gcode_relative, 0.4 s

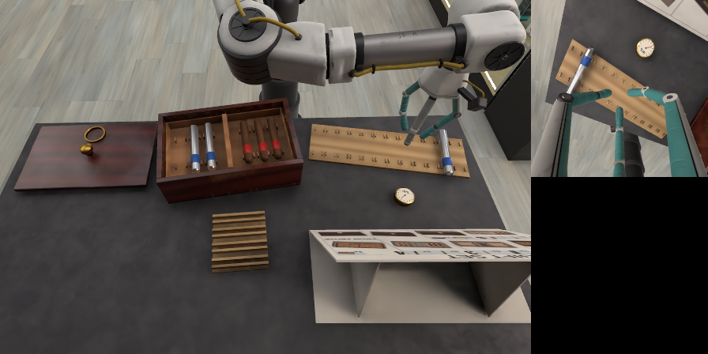R 551 -6 958, 0 1 -100, -62 -79 -1, 35, tips 0 -24 200, 21 12 199, -21 12 199. Base. Camera 775 -543 1541, -45 27 -85, 54 84 -2

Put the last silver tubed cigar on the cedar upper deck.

G91 G1 X42.1 Y69.8 Z-21.0 A-0.6 B0.3 C-2.5 S34.8
